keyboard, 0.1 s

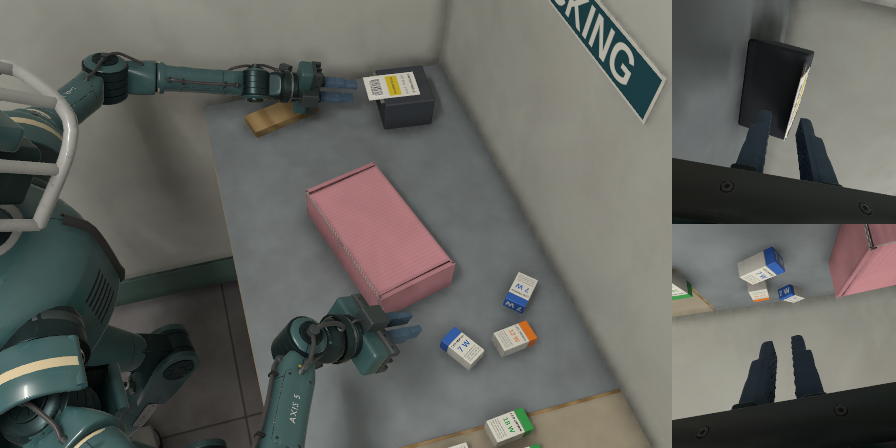R 103 914 498, 76 50 41, -48 1 87, 16. L 21 996 1125, 96 23 15, 23 -97 3, 26. Base. Camera 1821, -1 80 61, 100 1 0

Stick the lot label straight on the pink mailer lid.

L> d7 f1 w1
